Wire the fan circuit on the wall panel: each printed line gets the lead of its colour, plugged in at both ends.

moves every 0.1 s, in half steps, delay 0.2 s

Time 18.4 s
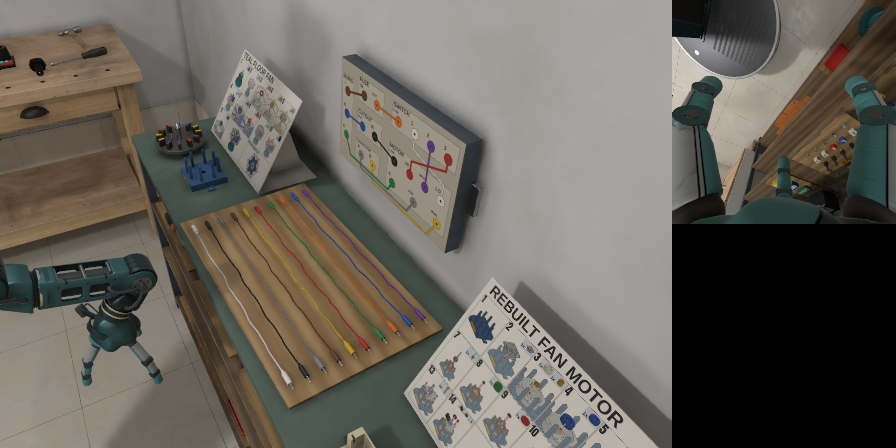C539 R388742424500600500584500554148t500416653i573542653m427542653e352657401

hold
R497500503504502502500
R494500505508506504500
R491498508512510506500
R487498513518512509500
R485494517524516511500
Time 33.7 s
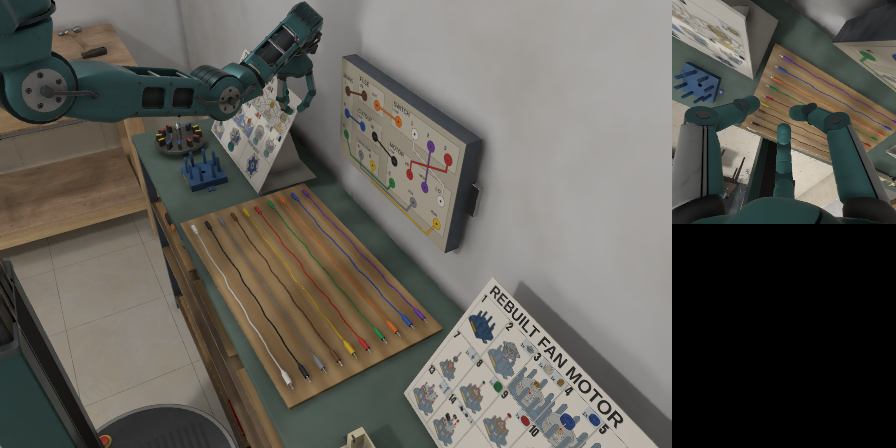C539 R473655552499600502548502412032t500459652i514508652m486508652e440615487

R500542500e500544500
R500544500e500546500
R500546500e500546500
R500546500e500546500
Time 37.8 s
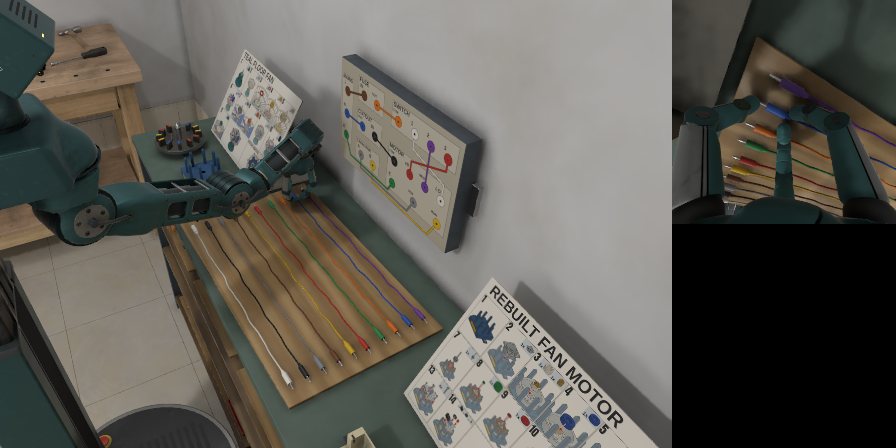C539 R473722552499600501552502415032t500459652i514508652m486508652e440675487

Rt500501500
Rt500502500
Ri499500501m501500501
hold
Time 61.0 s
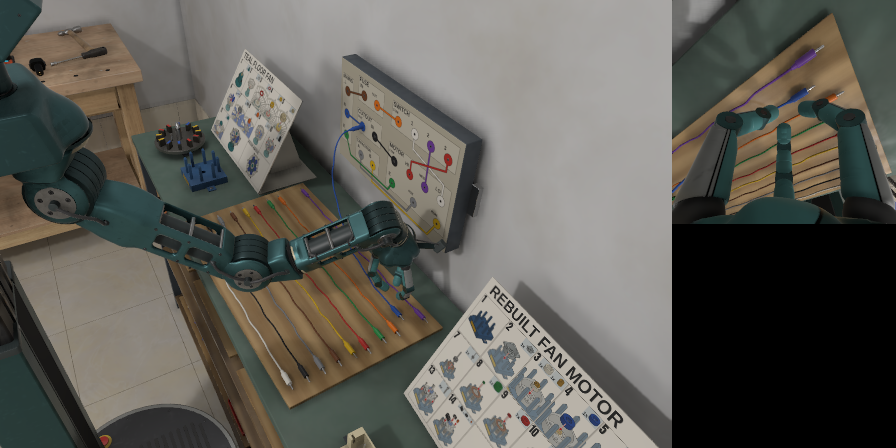C539 R532711453504600500445502416025t500484653i526515652m486508652e458676433

hold
hold
hold
R500510497500496500500
R502520493500494500500
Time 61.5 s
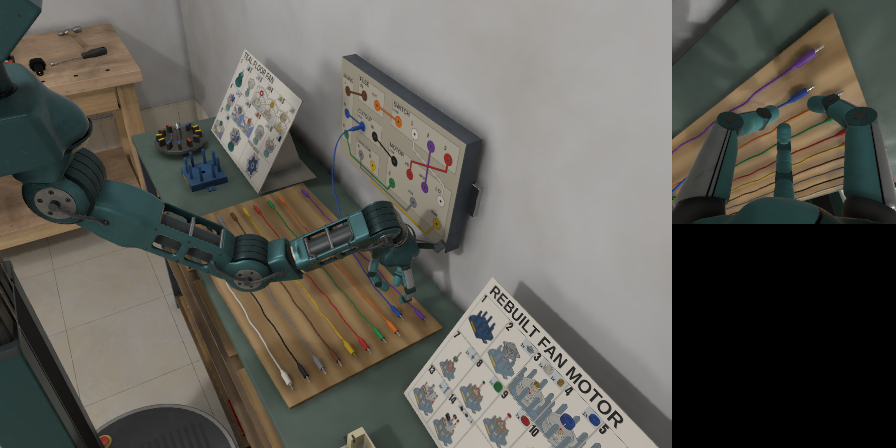C539 R532711453504600500445502416031t500484653i535520653m486508652e458676433

R502530490500492500500
R503534487500490500500
R501532489500490500500
R501526492500492500500
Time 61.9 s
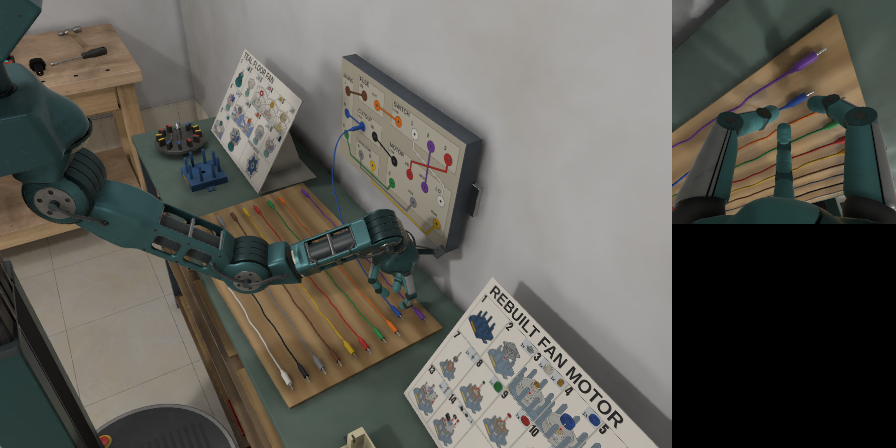C539 R533716452504600500449502414031t500484653i535520653m486508652e458677433

R501522494
R500522497
R500518500
R500512500
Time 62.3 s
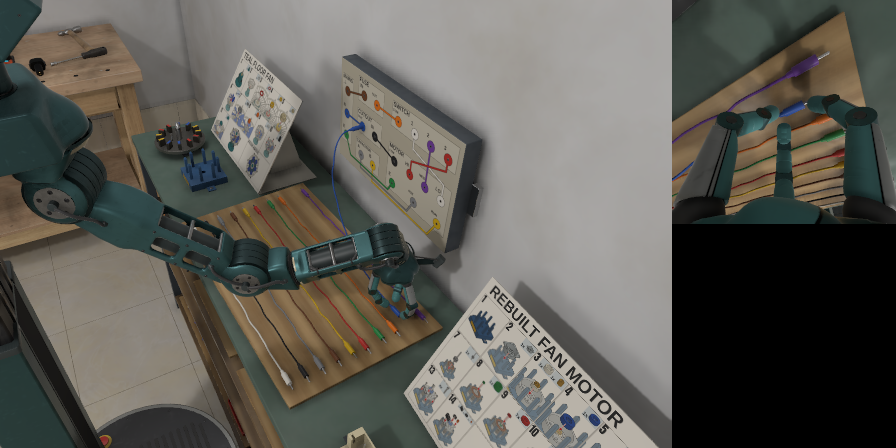C539 R533721450504600500453502412031t500484653i535520653m486508652e458677431

R498508501
hold
hold
Ri499499500
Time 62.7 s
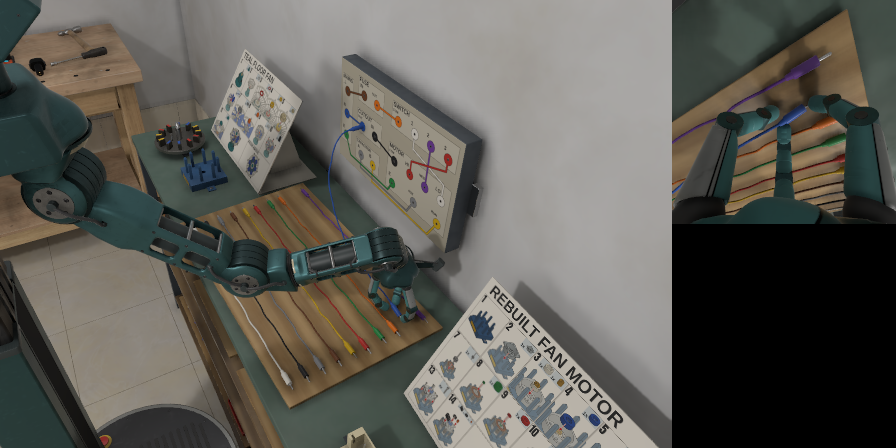C539 R533723450504600500453502412032t500484653i536521653m486508652e458678431

Ri498499500
hold
Ri497498500
Rt500506500i498499500m507496501
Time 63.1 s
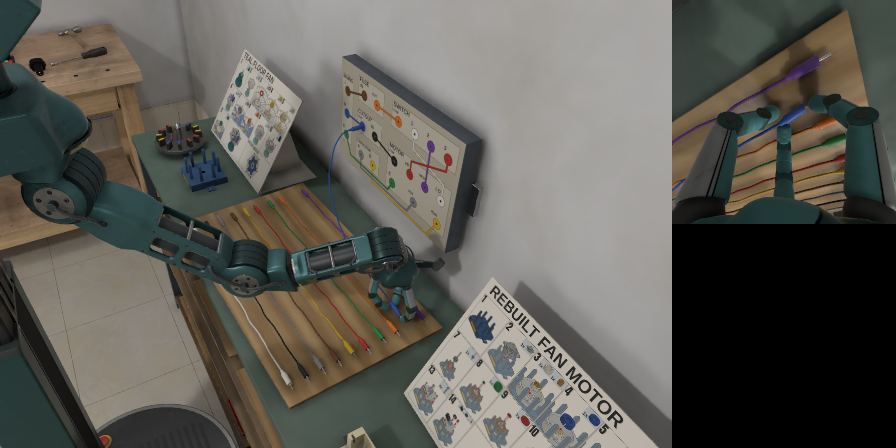C539 R533723450504600500453502412032t500484653i536521653m486508652e458678431

Ri497498500m508495500
Rm508495500
Ri498499499m510494498
Rt500502499m509495497
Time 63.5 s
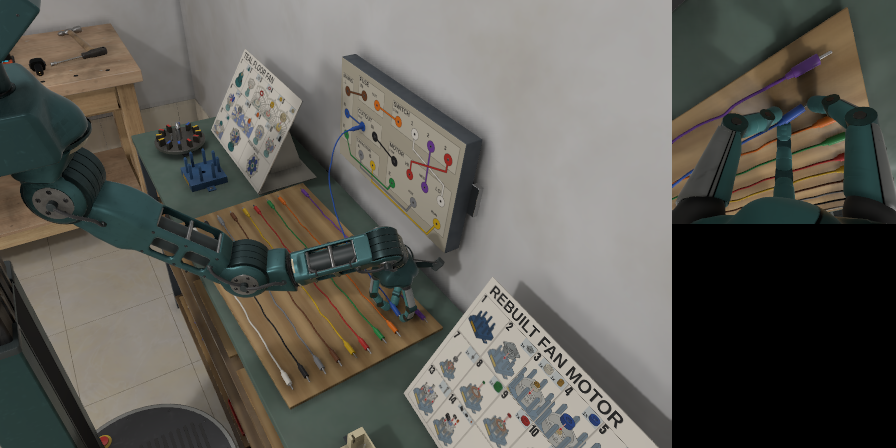C539 R533723450504600500453502412025t500489653i535520653m490506653e458678431

Rt500504498m508495496
Rt500505497i499499499m505497495
Rt500506496m501500497
Ri498499500m497502498
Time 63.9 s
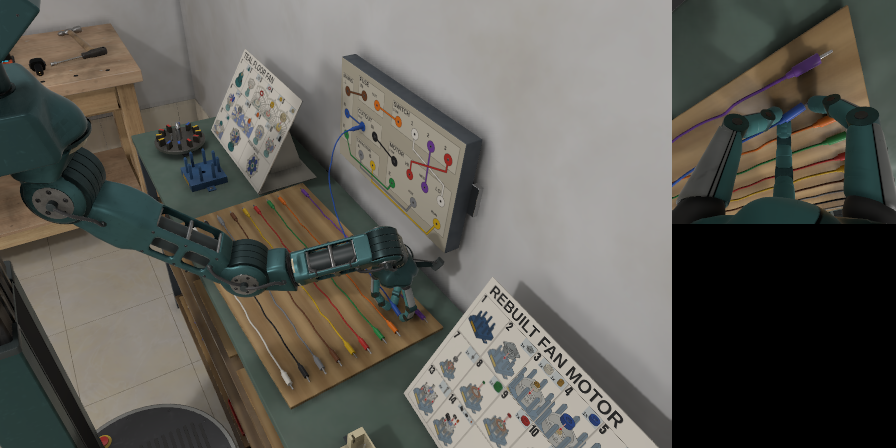C539 R533723450504600500453502412024t500489653i535520652m493504654e458678431

Rm497502498
Rt500497502i500500501m499501501
Ri500500502
Rt500496503i501500502
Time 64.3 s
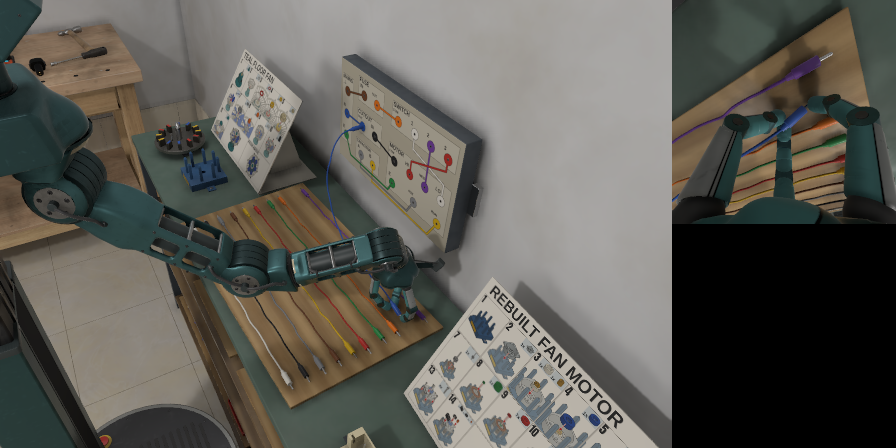C539 R533723450504600500453502412022t500493650i535520652m490506651e458678431

Rt500499501i501500502
hold
R500504500496500498500m501499500
R498502501485500491500i500500499
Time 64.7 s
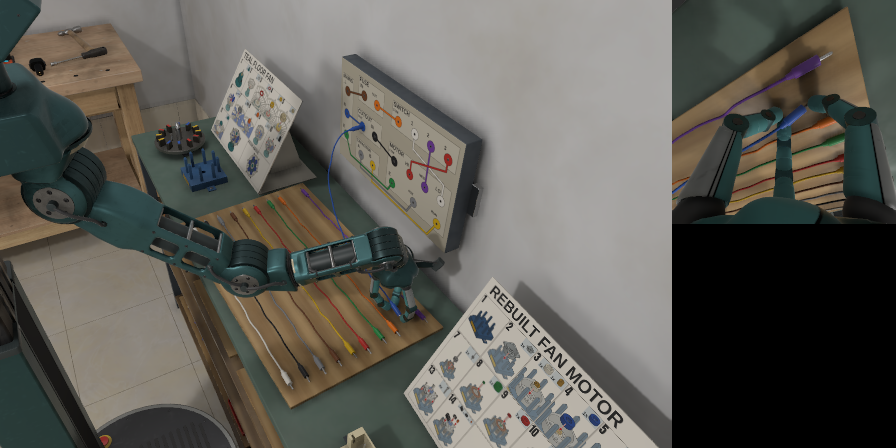C539 R533723450504600500453502412025t500489653i535520654m491505653e458678431

R498500504479500486500i500500498
R500500503484500490500
Rt500500499m499500500
hold
